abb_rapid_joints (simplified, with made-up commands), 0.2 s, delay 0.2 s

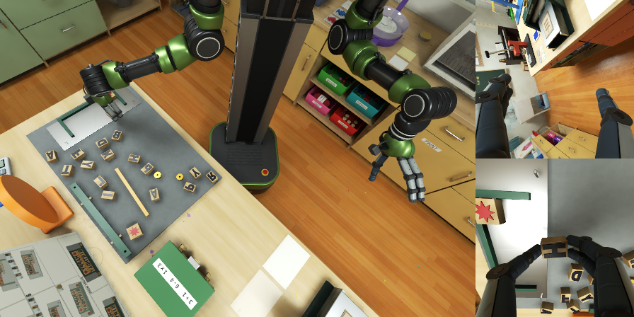R joints 73 -3 81 -37 -59 -111, 140 -609 72, 1 1 -100, 62 79 1, 35, tips 0 -27 145, 12 25 147, -12 25 146. L joints 10 -12 124 0 -100 -1, 495 295 301, 77 13 -62, -61 -9 -78, 126, tips 0 75 145, 12 -74 147, -12 -74 147. Torso joints 816. Base. Camera 679 -203 869, -41 10 -91, 2 99 10
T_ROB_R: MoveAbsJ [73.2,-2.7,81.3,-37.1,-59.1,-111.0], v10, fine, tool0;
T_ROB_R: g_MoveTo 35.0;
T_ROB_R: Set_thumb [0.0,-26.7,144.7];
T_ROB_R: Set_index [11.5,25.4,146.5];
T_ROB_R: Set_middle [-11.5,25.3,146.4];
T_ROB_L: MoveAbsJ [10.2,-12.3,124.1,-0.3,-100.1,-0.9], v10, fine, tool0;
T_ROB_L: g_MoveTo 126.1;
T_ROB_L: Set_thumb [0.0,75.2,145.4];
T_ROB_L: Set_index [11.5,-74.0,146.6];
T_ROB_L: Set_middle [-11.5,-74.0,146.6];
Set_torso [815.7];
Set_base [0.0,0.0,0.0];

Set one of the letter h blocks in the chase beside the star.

T_ROB_R: MoveAbsJ [84.8,5.5,71.7,-37.4,-55.3,-113.5], v300, fine, tool0;
T_ROB_R: g_MoveTo 20.5;
T_ROB_R: Set_thumb [0.0,-17.0,142.2];
T_ROB_R: Set_index [11.5,17.3,144.6];
T_ROB_R: Set_middle [-11.5,17.0,144.5];
T_ROB_L: Set_index [11.5,-74.1,146.5];
T_ROB_L: Set_middle [-11.5,-74.1,146.5];
Set_base [0.1,0.1,0.0];
